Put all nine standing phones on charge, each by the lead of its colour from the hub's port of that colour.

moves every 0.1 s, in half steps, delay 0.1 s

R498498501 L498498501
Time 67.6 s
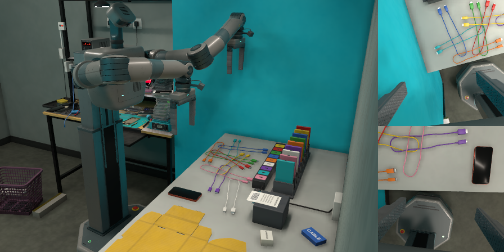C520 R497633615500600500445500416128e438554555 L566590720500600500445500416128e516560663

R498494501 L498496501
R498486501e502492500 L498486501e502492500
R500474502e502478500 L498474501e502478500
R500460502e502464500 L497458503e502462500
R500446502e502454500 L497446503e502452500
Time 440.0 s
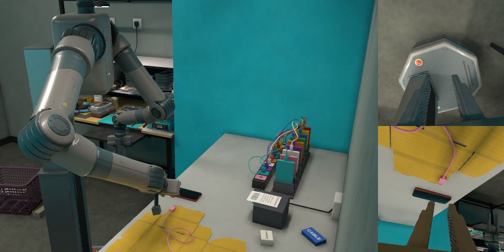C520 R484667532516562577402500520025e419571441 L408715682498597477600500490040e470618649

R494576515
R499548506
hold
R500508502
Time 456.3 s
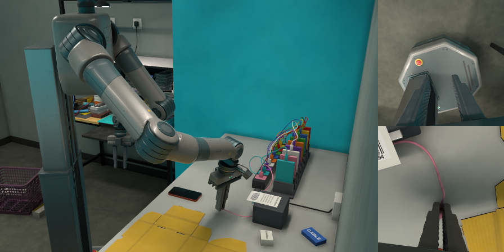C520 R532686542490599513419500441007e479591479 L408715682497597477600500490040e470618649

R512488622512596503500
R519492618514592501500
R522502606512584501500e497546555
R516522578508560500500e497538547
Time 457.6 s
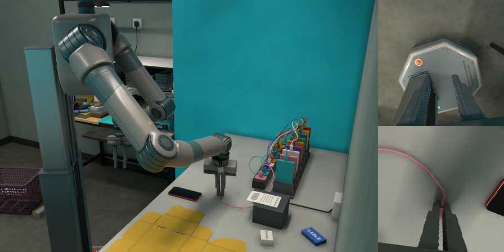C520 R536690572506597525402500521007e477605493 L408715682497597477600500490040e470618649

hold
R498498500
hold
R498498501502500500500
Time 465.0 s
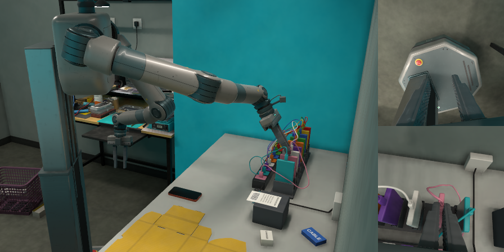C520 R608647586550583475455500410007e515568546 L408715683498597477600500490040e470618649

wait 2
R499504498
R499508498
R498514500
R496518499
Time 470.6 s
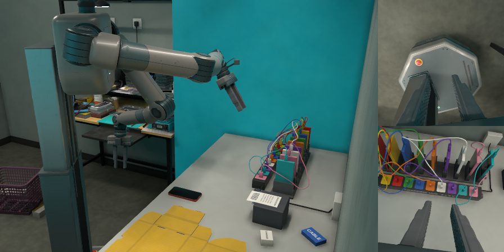C520 R566619642548584475455500411036e512556576 L408715683497597477600500490040e470618649

hold
hold
hold
hold
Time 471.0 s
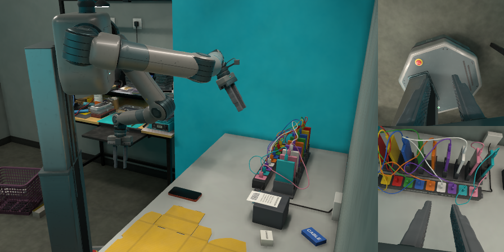C520 R566619642548584475455500411036e512556576 L408715683497597477600500490040e470618649

done
